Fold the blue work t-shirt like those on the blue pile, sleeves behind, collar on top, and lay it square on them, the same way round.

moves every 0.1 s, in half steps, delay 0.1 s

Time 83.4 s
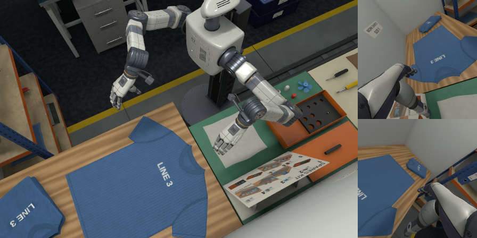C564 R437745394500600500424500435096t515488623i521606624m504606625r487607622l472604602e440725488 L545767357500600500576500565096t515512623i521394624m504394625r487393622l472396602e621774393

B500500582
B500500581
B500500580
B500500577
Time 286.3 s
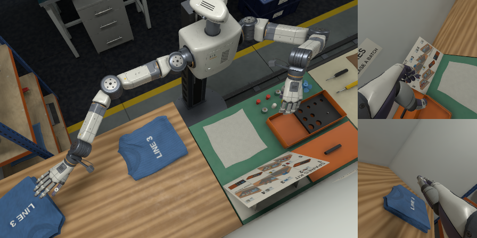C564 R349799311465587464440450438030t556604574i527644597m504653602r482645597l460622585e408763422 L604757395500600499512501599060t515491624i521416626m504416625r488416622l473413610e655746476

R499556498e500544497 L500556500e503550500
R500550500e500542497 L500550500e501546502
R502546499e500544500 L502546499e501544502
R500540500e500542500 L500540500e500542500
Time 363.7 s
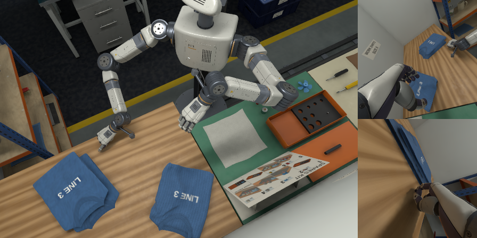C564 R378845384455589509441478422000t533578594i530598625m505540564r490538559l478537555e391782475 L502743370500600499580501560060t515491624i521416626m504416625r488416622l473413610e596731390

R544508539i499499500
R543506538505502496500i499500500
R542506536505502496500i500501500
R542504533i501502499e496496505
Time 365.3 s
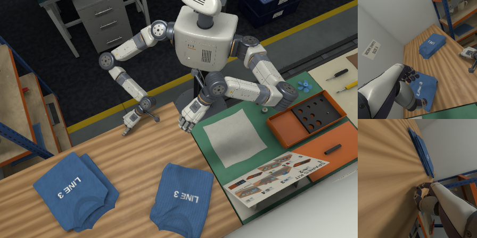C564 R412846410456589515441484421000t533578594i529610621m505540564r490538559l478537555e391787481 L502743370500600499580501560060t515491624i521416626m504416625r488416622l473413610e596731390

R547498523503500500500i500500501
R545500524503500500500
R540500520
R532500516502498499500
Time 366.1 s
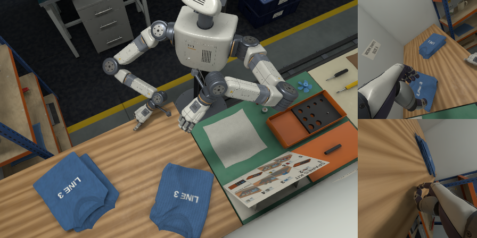C564 R428846418456589516442486420000t533578594i529610621m505540564r490538559l478537555e396793476 L502743370500600499580501560060t515491624i521416626m504416625r488416622l473413610e596731390

R516500505i500500501
hold
Ri500499500
Ri500500499
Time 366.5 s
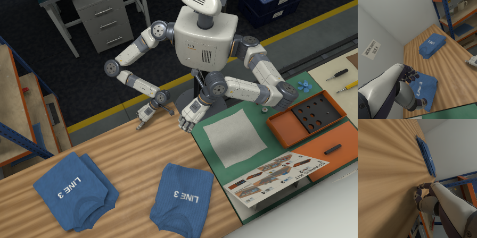C564 R431846419456589515442486420000t533578594i529610621m505540564r490538559l478537555e397794475 L502743370500600499580501560060t515491624i521416626m504416625r488416622l473413610e596731390

Ri500499500
R488492491499500498500
R469478476492500493500e478470511
R452466463487502490500
R447460459484502489500
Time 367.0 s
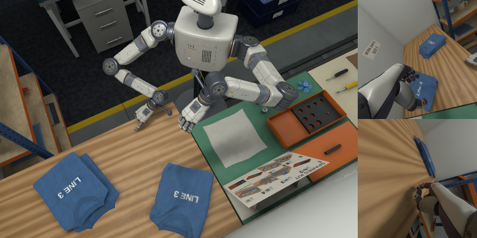C564 R427843415459590513442485420000t533578594i529610621m505540564r490538559l478537555e395791476 L502743370500600499580501560060t515491624i521416626m504416625r488416622l473413610e596731390

R447460459486502491500
R446460461484500489500
R447462459486500488500
R447462459486502488500
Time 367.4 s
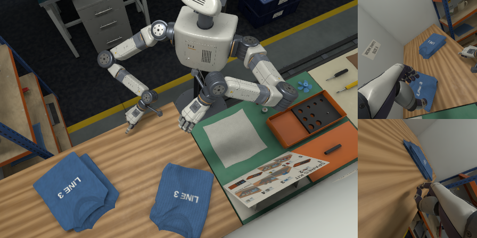C564 R417835407466594504440481422000t533578594i529610621m505540564r490538559l478537555e390784482 L502743370500600499580501560060t515491624i521416626m504416625r488416622l473413610e596731390

R459470468488502491500
R477484482
hold
hold
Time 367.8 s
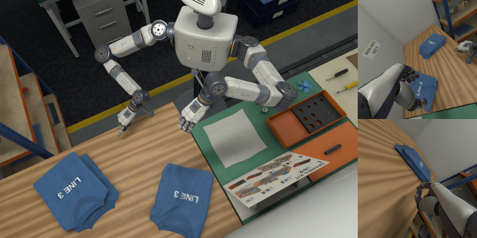C564 R410830401471596498438480424000t533578594i529610621m505540564r490538559l478537555e387779486 L502743370500600499580501560060t515491624i521416626m504416625r488416622l473413610e596731390

R501500502
Ri500501500
Rt505503500i500506497m500499505r500500501
Rt515509497i499513493m500504534r500497516l501499504
Rt520516491i499524484m499545561r498520552l497505532
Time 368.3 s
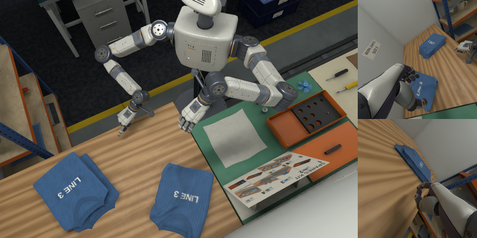C564 R410830402470596498438480424000t534579595i529612621m505540565r490538559l478537555e387779486 L502743370500600499580501560060t515491624i521416626m504416625r488416622l473413609e596731390

Rt517520483i498524482m499604537r494574556l487540549
Rt509518479i499516486m499605500r493605518l486581527
Rt502511486i499509491m500563476r495582485l485577496
Rt497504496l490542481
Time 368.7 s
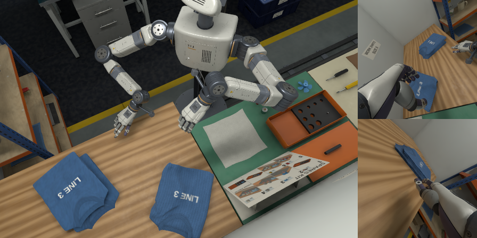C564 R410830402470596498438480424021t558600579i527639602m504634619r484607620l470579605e387779486 L502743370500600499580501560060t515491624i521416626m504416625r488416622l473413610e596731390

Rm500504495r499510491
R498502497t499500501m500502497r500504496l499504496
R480514480494502499500
R463526460490502497500r500501499e500500497
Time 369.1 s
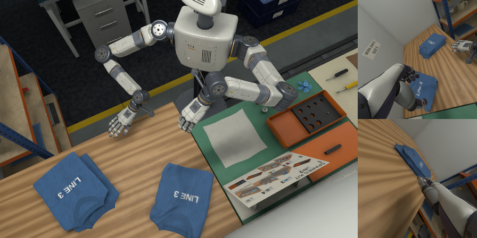C564 R410830401470596498438479424029t555604574i527643597m504652603r482644598l460622586e387779486 L502743370500600499580501560060t515491624i521416626m504416625r488416622l473413610e596731390

R450532450486504495500t501500500
R448532447486504495500
R449534448486504495500t501499500
R450532450486504495500t499500500
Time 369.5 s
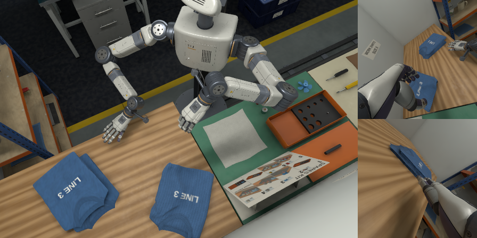C564 R402836392473596492436476427029t557604574i527643597m504653602r483645597l460623585e388780485 L502743370500600499580501560060t515491624i521416626m504416625r488416622l473413610e596731390

R450532450486504495500t498501500
R449532448486504495500
R449534448485504496500t498501500
R450532450486504498500e514514475
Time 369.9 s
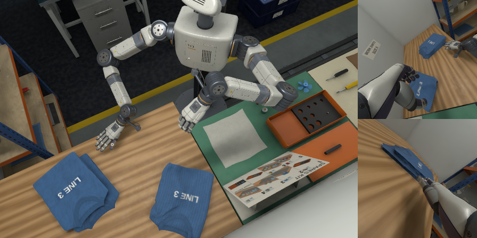C564 R390843380476596483433471432029t556604574i527643597m504653602r482645597l460623585e390784481 L502743370500600499580501560060t515491624i521416626m504416625r488416622l473413610e596731390

R460526460492502499500t501500500
R473516470
R479512478
R480510480t497501500
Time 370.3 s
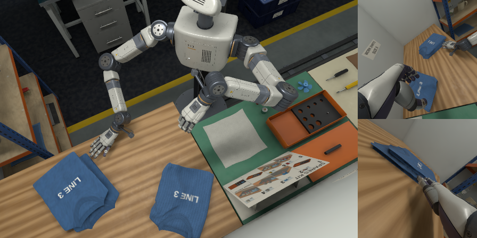C564 R384848373477595479431469434029t557604574i527643597m504653602r482645597l460623585e392786478 L502743370500600499580501560060t515491624i521416626m504416625r488416622l473413610e596731390

R478510481t496501500
R480510483t498501500
R486506488t502499500
Rt502499500
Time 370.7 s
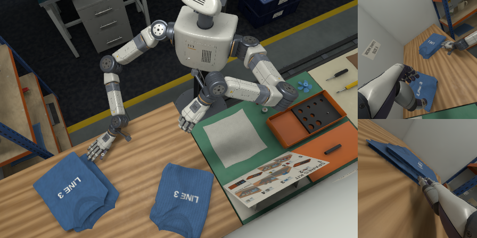C564 R379850369477595479432469434028t554605574i527643597m504653602r482645597l460623585e394787474 L502743370500600499580501560060t515491624i521416626m504416625r488416622l473413610e596731390

R500500500
hold
hold
R496506495
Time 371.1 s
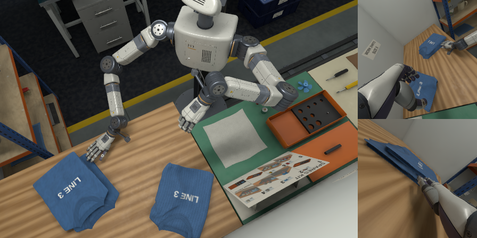C564 R379850369477595479432469434029t556604574i527643597m504653602r482645597l460623585e394787474 L502743370500600499580501560060t515491624i521416626m504416625r488416622l473413610e596731390

R494512492
R495516494
R499516498
R500518500
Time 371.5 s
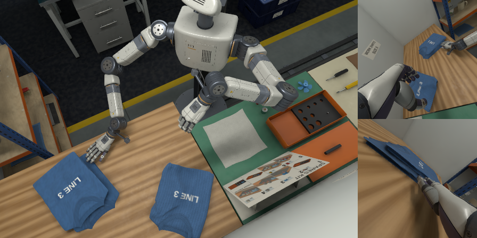C564 R378852368477595479432469434029t556604574i527643597m504653602r482645597l460623585e395788473 L502743370500600499580501560060t515491624i521416626m504416625r488416622l473413610e596731390

R500518500
R500522500
R498526501m501498503
R500528500
